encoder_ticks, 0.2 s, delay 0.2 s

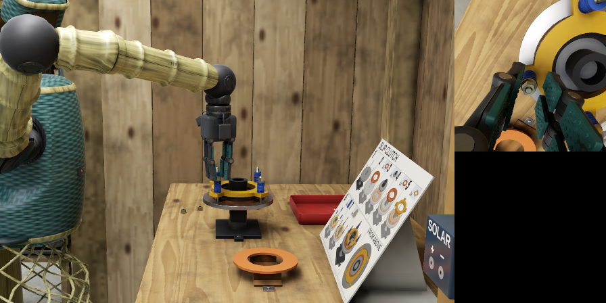R joints 139 46 48 112 -61 -77 -69, 662 -236 176, 0 0 -100, 88 48 0, 25. Torso joints 499. Base. Camera 881 -1688 512, -13 97 -19, 99 14 1
3633,2574,2595,3326,1356,1172,1268,25,499,0,0,2048

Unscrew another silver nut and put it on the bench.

3696,2531,2503,3326,1407,1231,1810,25,498,0,0,2048
